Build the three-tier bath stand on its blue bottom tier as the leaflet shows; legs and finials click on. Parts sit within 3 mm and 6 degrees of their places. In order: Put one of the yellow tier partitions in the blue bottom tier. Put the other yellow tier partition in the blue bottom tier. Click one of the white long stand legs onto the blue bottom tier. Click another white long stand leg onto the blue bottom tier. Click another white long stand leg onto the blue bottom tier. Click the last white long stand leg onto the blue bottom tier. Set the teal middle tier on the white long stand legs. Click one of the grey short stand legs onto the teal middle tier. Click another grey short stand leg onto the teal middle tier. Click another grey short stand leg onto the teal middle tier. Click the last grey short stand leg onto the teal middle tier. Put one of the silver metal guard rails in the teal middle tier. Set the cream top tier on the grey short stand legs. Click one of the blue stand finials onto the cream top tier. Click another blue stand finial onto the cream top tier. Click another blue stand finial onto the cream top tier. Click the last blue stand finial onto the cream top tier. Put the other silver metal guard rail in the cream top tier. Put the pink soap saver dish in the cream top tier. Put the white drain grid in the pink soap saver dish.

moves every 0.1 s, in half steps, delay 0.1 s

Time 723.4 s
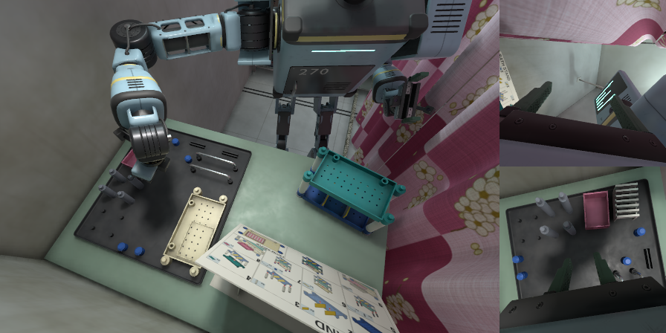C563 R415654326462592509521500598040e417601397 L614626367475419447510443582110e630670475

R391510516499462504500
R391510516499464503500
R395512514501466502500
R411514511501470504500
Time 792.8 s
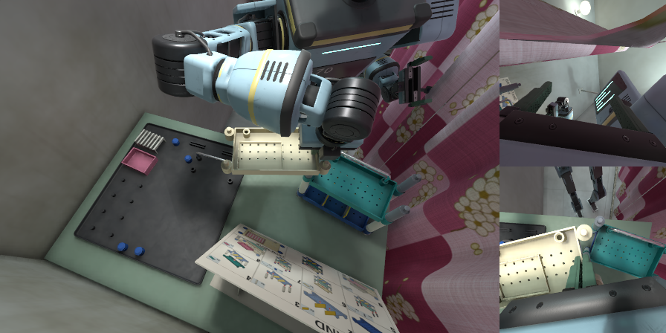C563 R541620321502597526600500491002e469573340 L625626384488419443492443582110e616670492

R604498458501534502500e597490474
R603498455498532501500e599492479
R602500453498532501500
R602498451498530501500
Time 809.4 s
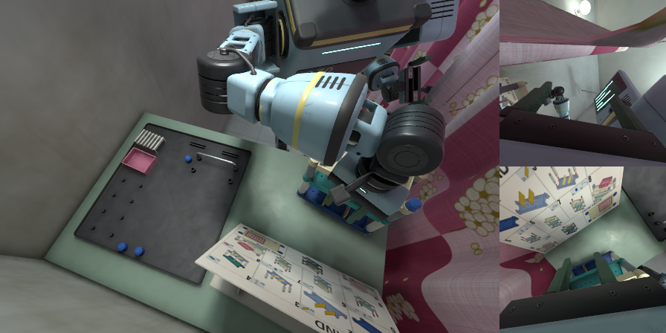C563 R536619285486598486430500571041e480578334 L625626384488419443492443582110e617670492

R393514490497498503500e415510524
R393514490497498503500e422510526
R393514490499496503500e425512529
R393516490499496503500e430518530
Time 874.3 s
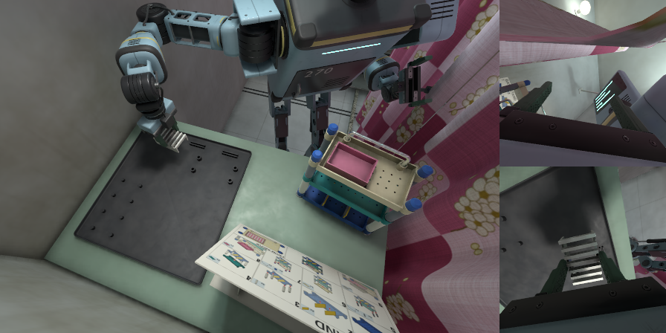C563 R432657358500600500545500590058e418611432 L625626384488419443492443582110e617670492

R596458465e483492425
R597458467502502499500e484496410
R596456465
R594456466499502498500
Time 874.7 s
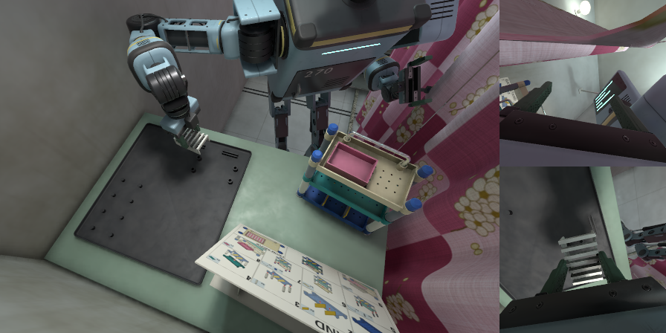C563 R453647351499600500546500589058e415610413 L625626384488419443492443582110e617670492

R595456468499502498500
R595454468
R594452466500502500500
R592452467
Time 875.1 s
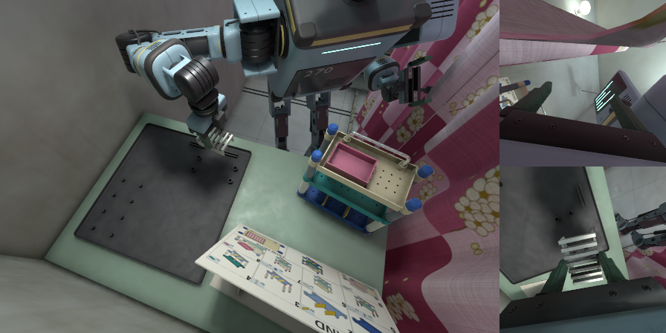C563 R474638344500600500547500588058e418606388 L625626384488419443492443582110e617670492

R592450467500502500500
R592450467
R593450469500502500500e563468394 Le500502500
R589448470e567462405
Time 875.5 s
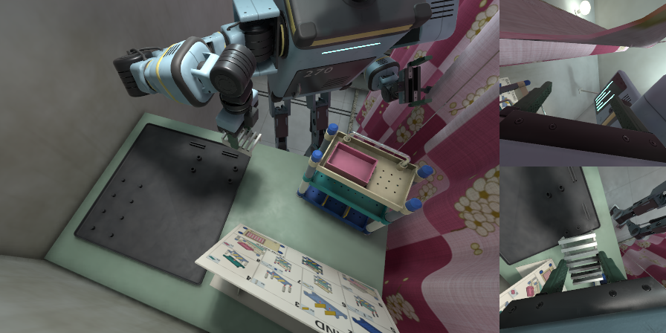C563 R494627337500600500548500588058e430601362 L625626384488419443492443582110e617670492

R589444470499502498500e570444426 Le501500502
R589444470499502498500e568426445
R587444469500504500500e570420457
R588450468e578422463
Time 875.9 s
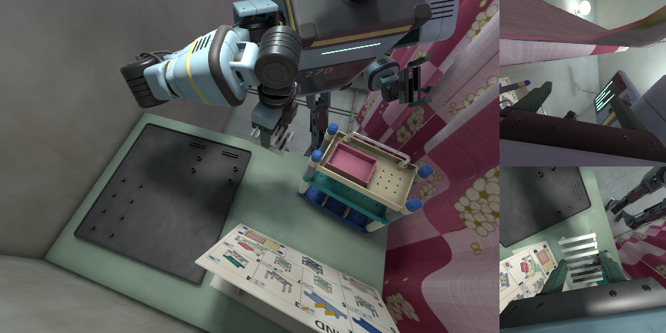C563 R513615331500600500549500587058e446586349 L625626384488419443492443582110e617670492

R594460466497502499500e582430468
R598478465497502499500e585452465
R600492464498504501500
R602500464500504500500
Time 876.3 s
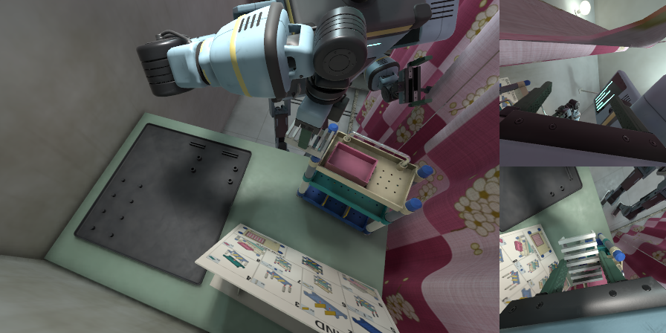C563 R534607324500600500551500586058e465575341 L625626384488419443492443582110e617670492

R598504465499504498500
R579514471
R557526481497502499500
R530530488
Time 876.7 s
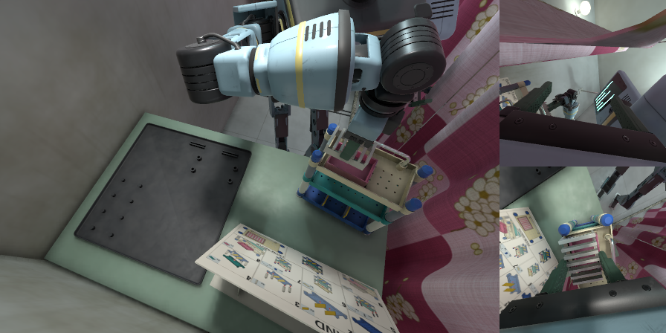C563 R553609318500600500553500585058e481574335 L625626384488419443492443582110e617670492

R511526496
R502516499500500500500
R500506500
hold
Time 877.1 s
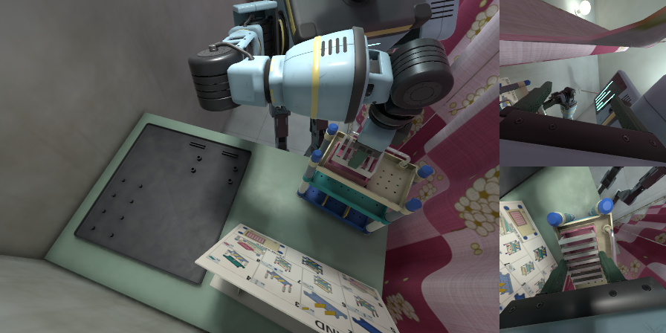C563 R556614317500600500554500584058e482576334 L625626384488419443492443582110e617670492

hold
R500500500
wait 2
R498504501501500497500
R499512503
R499518503e494504500
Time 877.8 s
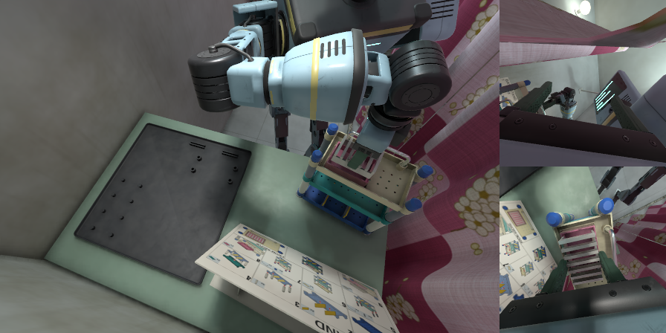C563 R556615317501600500554499584058e481577334 L625626384488419443492443582110e617670492

R498522501e496504499
R498522501e497510497
R500524500e497510497
R500520500
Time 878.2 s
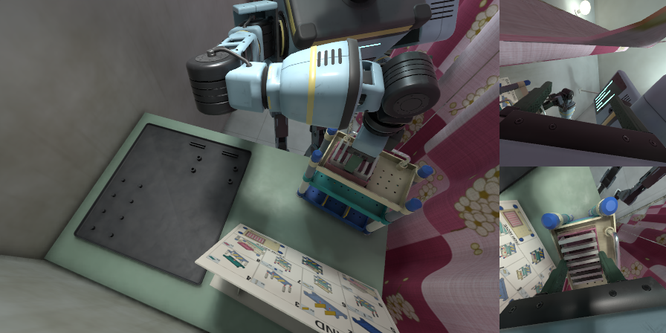C563 R556620317501600501554499584058e480579334 L625626384488419443492443582110e617670492

R500514500
hold
hold
hold
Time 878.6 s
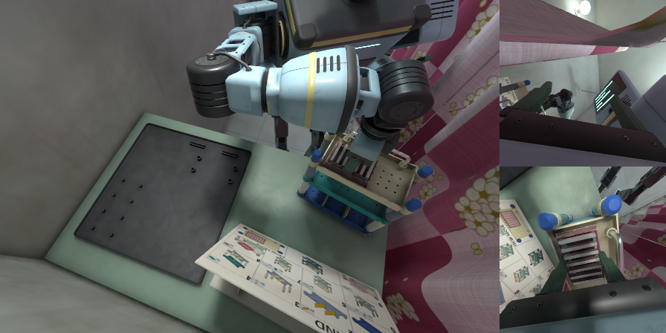C563 R556622317501600501554499584058e480579333 L625626384488419443492443582110e617670492

R500502500500500500513
hold
hold
hold
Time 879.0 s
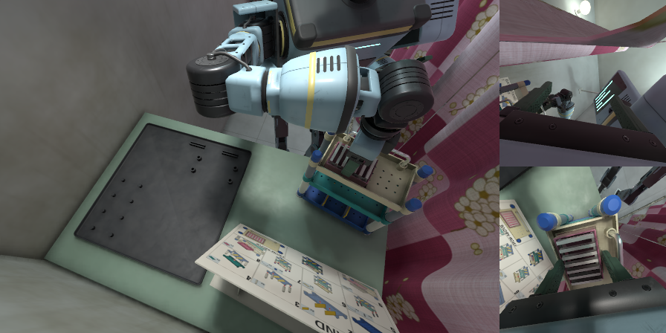C563 R556622317501600501554499584070e480579333 L625626384488419443492443582110e617670492

R499498498
R499490498
R502476499
R503460501
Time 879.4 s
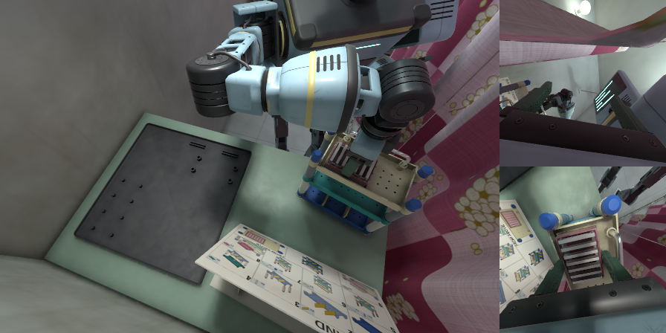C563 R556620317501600501554499584071e481578334 L625626384488419443492443582110e617670492

R513448508503500501500
R530438521504500505500
R547438533506500511500
R558446542506500513500e579454515
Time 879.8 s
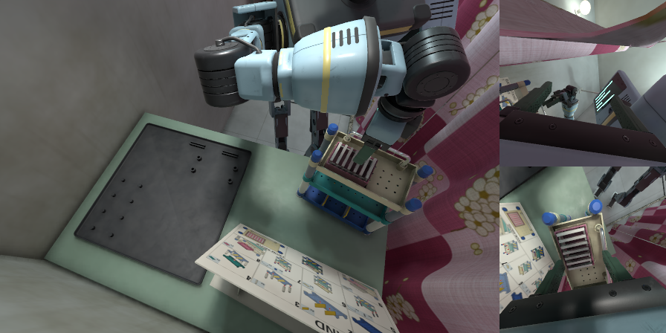C563 R561607321497600503554499584071e490572335 L625626384488419443492443582110e617670492

R558456540506500511500e576446525
R547464533503500509500e563456525
R534474525503500508500e548474518
R522484516504500505500
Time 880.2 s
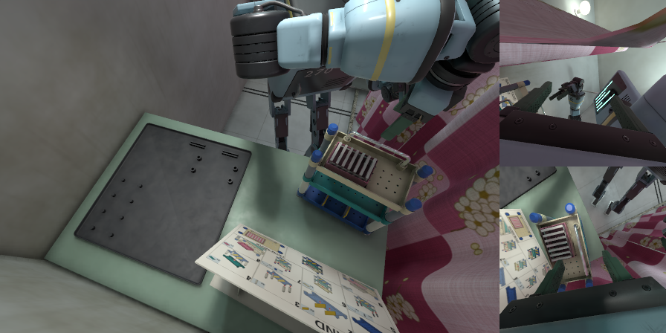C563 R572599329489599507554500584071e504563340 L625626384488419443492443582110e617670492

R513490508
hold
hold
hold
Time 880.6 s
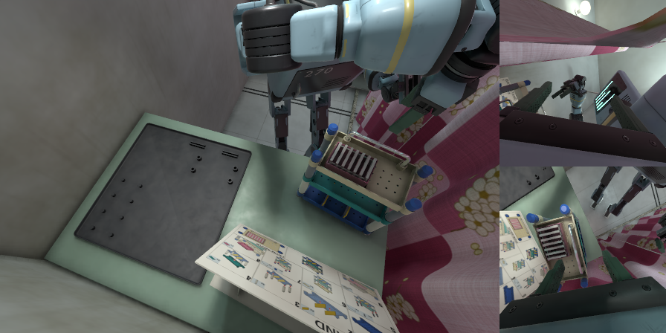C563 R574598330488599508554500584071e506562340 L625626384488419443492443582110e617670492

hold
hold
hold
hold
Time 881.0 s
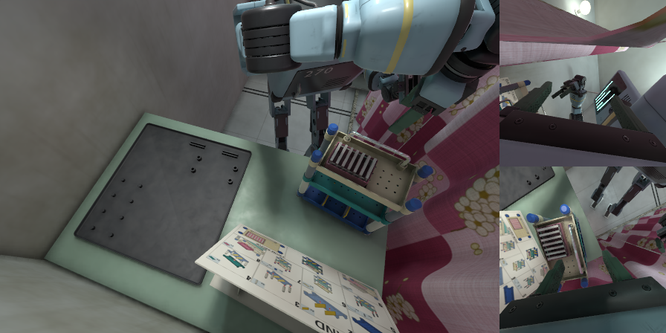C563 R574598330489599508554500584071e506562340 L625626384488419443492443582110e617670492

hold
hold
hold
hold
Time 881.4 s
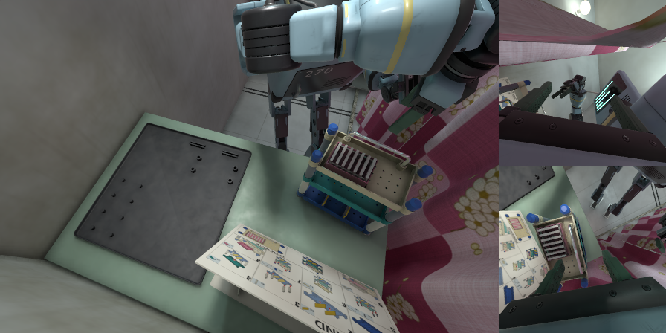C563 R574598330489599508554500584071e506562340 L625626384488419443492443582110e617670492

done
